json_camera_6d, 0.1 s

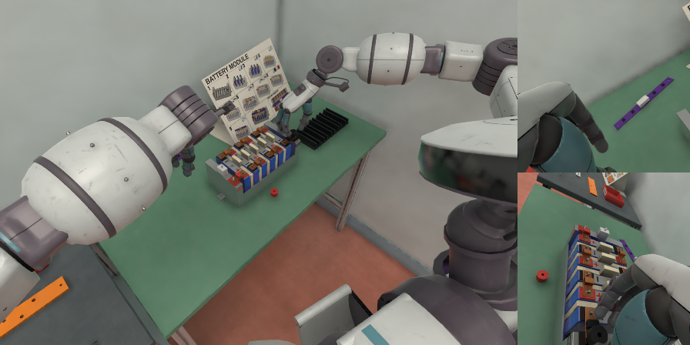R 125 -158 1051, 2 66 75, -94 26 -20, 31, tips 21 32 154, 34 84 155, 9 84 155. L -195 -17 742, 2 66 75, 77 47 -43, 11, tips 22 -36 153, 23 -81 155, 9 -54 93. Base. Camera 850, -2 -66 -75
{"right": {"position": [0.125, -0.158, 1.051], "rotation": [0.328, 0.706, -0.627, -0.944, 0.258, -0.203], "gripper": 0.031, "thumb": [0.021, 0.032, 0.154], "index": [0.034, 0.084, 0.155], "middle": [0.009, 0.084, 0.155]}, "left": {"position": [-0.195, -0.017, 0.742], "rotation": [0.636, -0.590, 0.497, 0.772, 0.471, -0.428], "gripper": 0.011, "thumb": [0.022, -0.036, 0.153], "index": [0.023, -0.081, 0.155], "middle": [0.009, -0.054, 0.093]}, "base": [0.000, 0.000, 0.000]}

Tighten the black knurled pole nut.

{"right": {"position": [0.124, -0.158, 1.053], "rotation": [0.673, 0.542, -0.503, -0.739, 0.515, -0.435], "gripper": 0.032, "thumb": [0.021, 0.032, 0.154], "index": [0.035, 0.084, 0.155], "middle": [0.009, 0.084, 0.155]}, "left": {"position": [-0.195, -0.017, 0.742], "rotation": [0.636, -0.590, 0.497, 0.771, 0.470, -0.429], "gripper": 0.011, "thumb": [0.022, -0.036, 0.154], "index": [0.023, -0.080, 0.155], "middle": [0.009, -0.054, 0.093]}, "base": [0.000, 0.000, 0.000]}
